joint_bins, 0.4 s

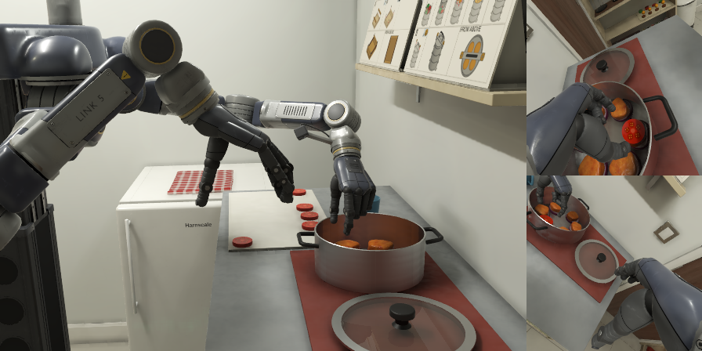R joints 94 76 -53 124 88 -92 14, 358 -333 271, 0 0 -100, 99 17 0, 96, tips 15 -12 123, 21 106 124, 4 106 125, -13 107 122, -28 104 102. L joints 14 76 -78 54 103 -68 -42, 559 -27 112, -16 -4 -99, -21 98 0, 36, tips 15 -12 124, 15 -82 125, 6 -44 74, -10 -40 66, -21 -39 59. Torso joints 654. Base. Camera 358 -1072 490, 4 97 -25, 100 -5 -2

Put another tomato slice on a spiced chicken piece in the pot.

128 128 128 128 128 128 128 255 128 128 128 128 128 128 128 128 128 128 128 128 128 128 128 160 136 131 137 138 108 116 104 128 129 128 128 127 128 128 128 128 128 128 128 128 128 128 128 128 128 128
